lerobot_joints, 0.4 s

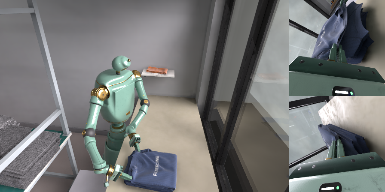R joints 19 42 8 59 118 -66 -147, 549 -498 882, 78 44 -44, -41 -17 -89, 4. L joints 58 -21 -113 56 -10 -61 -121, 458 -270 876, 78 -56 -27, -43 -18 -88, 5. Torso joints 363. Base. Camera 1027 -1061 1877, -48 74 -47, 84 55 1
{"right_j1.pos": 19.1, "right_j2.pos": 41.8, "right_j3.pos": 7.7, "right_j4.pos": 59.3, "right_j5.pos": 118.0, "right_j6.pos": -66.0, "right_j7.pos": -147.3, "right_grip.pos": 4, "left_j1.pos": 57.8, "left_j2.pos": -20.9, "left_j3.pos": -112.9, "left_j4.pos": 56.5, "left_j5.pos": -9.8, "left_j6.pos": -60.7, "left_j7.pos": -121.3, "left_grip.pos": 4, "t1.pos": 363.4, "forward.pos": 0.0, "left.pos": 0.0, "turn_left.pos": 0.0}

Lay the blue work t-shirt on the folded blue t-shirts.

{"right_j1.pos": 19.1, "right_j2.pos": 41.5, "right_j3.pos": 7.9, "right_j4.pos": 58.7, "right_j5.pos": 118.1, "right_j6.pos": -66.2, "right_j7.pos": -148.1, "right_grip.pos": 0, "left_j1.pos": 57.3, "left_j2.pos": -21.1, "left_j3.pos": -113.3, "left_j4.pos": 55.7, "left_j5.pos": -10.6, "left_j6.pos": -60.5, "left_j7.pos": -120.7, "left_grip.pos": 4, "t1.pos": 363.3, "forward.pos": 0.0, "left.pos": 0.0, "turn_left.pos": 0.0}
